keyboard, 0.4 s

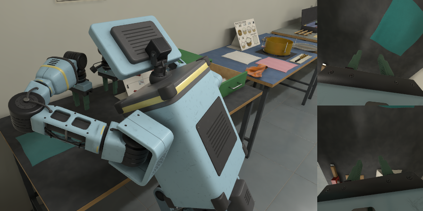R -224 547 1066, -1 100 0, -85 -1 53, 48. L -323 544 905, -1 100 1, -86 -1 52, 48. Base. Camera 749, 2 51 86, 100 -3 0

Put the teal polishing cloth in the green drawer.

B 12 35 0.9
